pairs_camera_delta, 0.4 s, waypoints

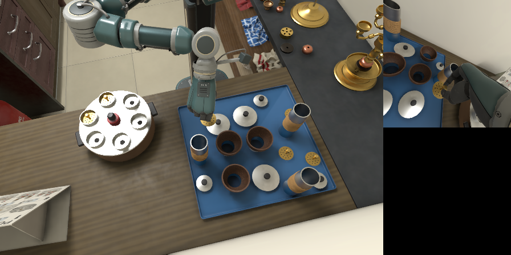R 50 -38 718, 6 42 91, -13 90 -41, 1, tips 15 34 124, 16 56 125, 7 45 63, -10 42 56, -22 41 51. Base. Camera 811, -5 -43 -90

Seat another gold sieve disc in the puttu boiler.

position x=-117 y=+21 z=-26 rotation rx=+0.2 ry=+3.4 rz=+7.6 grip=-1 thumb thumb_x=+2 thumb_y=+15 thumb_z=-5 index index_x=+3 index_y=-14 index_z=-6 middle middle_x=+0 middle_y=-1 middle_z=+0 ring ring_x=+0 ring_y=+1 ring_z=-1 little little_x=+0 little_y=+0 little_z=+0 | base forward=+0 left=+0 turn_left=+0.0
